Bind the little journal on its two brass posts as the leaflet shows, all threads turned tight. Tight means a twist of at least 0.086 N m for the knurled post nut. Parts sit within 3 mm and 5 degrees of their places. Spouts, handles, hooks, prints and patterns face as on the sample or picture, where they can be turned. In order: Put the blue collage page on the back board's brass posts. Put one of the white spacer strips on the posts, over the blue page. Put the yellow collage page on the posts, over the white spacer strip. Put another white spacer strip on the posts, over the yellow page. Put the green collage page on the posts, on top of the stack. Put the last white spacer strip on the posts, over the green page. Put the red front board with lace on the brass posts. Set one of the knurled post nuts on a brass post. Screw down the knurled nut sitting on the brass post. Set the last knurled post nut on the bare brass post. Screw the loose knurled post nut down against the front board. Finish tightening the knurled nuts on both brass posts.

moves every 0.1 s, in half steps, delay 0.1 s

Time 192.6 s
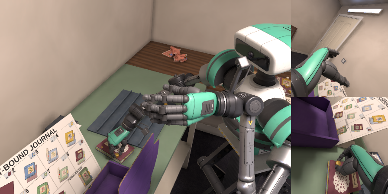C534 R481732478499600500415499447006t514532624i516560625m507545562r490542557l478541551e553684559 L511589391411511545546523586096t515512623i521394624m504394625r487393622l472396602e582669363

hold
Rt503510497i501490497
Rt501504499i501496499r500499500
R502502499499498498500t499500500i500501500l500499501
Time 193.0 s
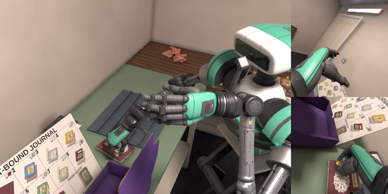C534 R481732478499600500414499448007t514531624i516560625m507545562r490543556l478542551e553684558 L511589391411511545546523586096t515512623i521394624m504394625r487393622l472396602e582669363

R502496499499494498500t500499500i500501500
R502490499500490500500t500498500i499502500
R503490501500476500500t501498500i500502500
R502494504500458500500t501496500i500505500m500500501r500499501l501500501
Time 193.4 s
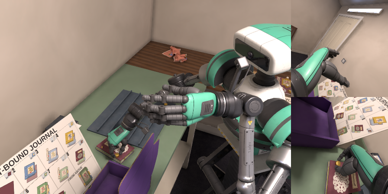C534 R481731477500600500417500444010t514529624i515563625m507545562r490542556l478541551e553683559 L511589391411511545546523586096t515512623i521394624m504394625r487393622l472396602e582669363

R501498506500434500500m500499505r500499502
R501500506500412500500m500498508r500499506l501498505
R497498508500402500500m499498507r500499505l500499503
R497498504499398498500m499498504
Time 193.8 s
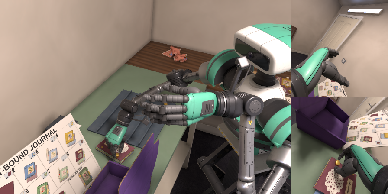C534 R482731478500600501448500415015t515526624i515567625m507544567r490541559l478540553e550678561 L511589391411511545546523586096t515512623i521394624m504394625r487393622l472396602e582669363

R497498499499398498500m500499503r500500502l500500502
R499498498500398500500m500500502r500500502
R499498498500398500500m500500502r500500502
R500498496500400500500m500501502r500500502l501500502
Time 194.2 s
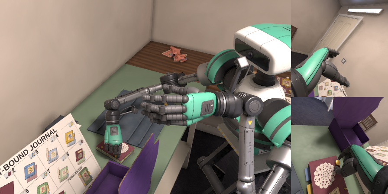C534 R481731479500600501526501403014t515525624i515568625m506542572r490540563l478540557e541677550 L511589391411511544546523586096t515512623i521394624m504394625r487393622l472396602e582669363

R502502495500416500500r500500502
R503508496501436502500r500500502
R502508499501464502500m500501501l500500501
hold
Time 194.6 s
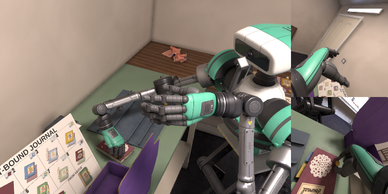C534 R481732478500600500572500431015t515525624i515568625m507543574r490540566l479540558e532673534 L511589391411511544546523586096t515512623i521394624m504394625r487393622l472396602e582669363

R501500502502498499500
hold
hold
R501498502t500501500i499498500
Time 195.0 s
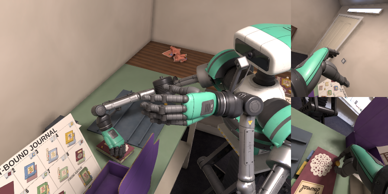C534 R481732478500600500574500433015t515525624i515568625m507544574r490540566l478539559e531672531 L511589391411511545546523586096t515512623i521394624m504394625r487393622l472396602e582669363

R499498503t501504500i500495500
Rt500504500i500495500
R499500503500502500500t500504500i500494500
Rt500503500i501494500
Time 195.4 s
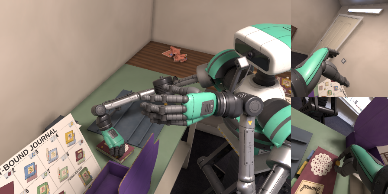C534 R481731479500600501574500433010t515529624i515563626m507544574r490540566l478539559e531672532 L511589391411511545546523586096t515512623i521394624m504394625r487393622l472396602e582669363

R500500500500502500500t500503501i500498500
R500500500500504500500t500503500i500499499
R500502500500508500500i501493498
R499504503500524500500t501508497i502488496m500500497r500500497l501500498
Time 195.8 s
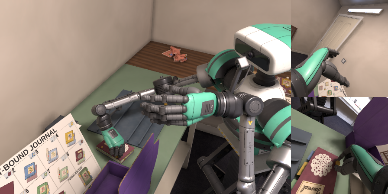C534 R481731479500600501572500431007t515531625i515562626m507544574r490540566l478539559e532672532 L511589391411511545546523586096t515512623i521394624m504394625r487393622l472396602e582669363

R497504504500544500500t501512496i502484495
R498504505500570500500i502486496m500500497r500500497l501500497
R500504504500590500500m500500497r500500497
R502504504500600500500m500500497r500500497l500500498e555516593
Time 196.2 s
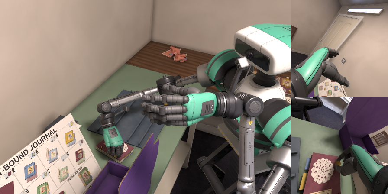C534 R481732479500600501542500409006t514531624i516560626m507544571r490540563l479539556e536676540 L511589391411511545546523586096t515512623i521394624m504394625r487393622l472396602e582669363

R502504504501604502500t503511497m500500497r500500497l500500498
R502504504500602500500
R504506503500600500500t504511497m500500497r500501497l500501498
R504506498500598500500
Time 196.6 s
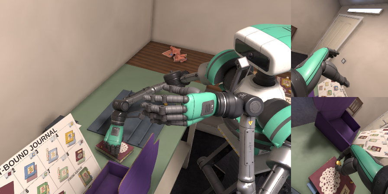C534 R481732479501600501472501404006t513532624i516560626m507544568r490540560l479540554e546678557 L511589391411511545546523586096t515512623i521394624m504394625r487393622l472396602e582669363

R503504496499596503500
R500504496498584501500t504511497m500500497r500501498l500501498
R497504495500566500500
R497504495500540500500
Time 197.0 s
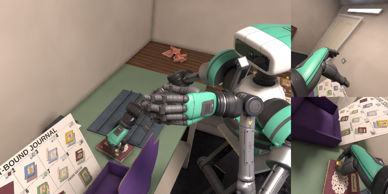C534 R481732478501600500421500439006t514531624i516559626m507544565r490541557l478541552e552680561 L511589391411511545546523586096t515512623i521394624m504394625r487393622l472396602e582669363

Ri502488496m500501498r499501499
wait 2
R502502499t503508498i501494498
R502500499502498499500t500501500i500499500m500500501
R502490499502494499500t500499500i500501500
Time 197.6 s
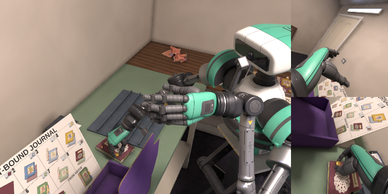C534 R481732478500600500414500449007t514530624i516559626m507545562r490542556l478541551e552682559 L511589391411511545546523586096t515512623i521394624m504394625r487393622l472396602e582669363

R502478499500488500500t500498500i500501500
R501480502498474501500t501498500i500501500
R503490505500456500500t500496500i499505500m500499501r500499502l500499501
R503498510502430499500t500496500i499508500m500499505l500499504
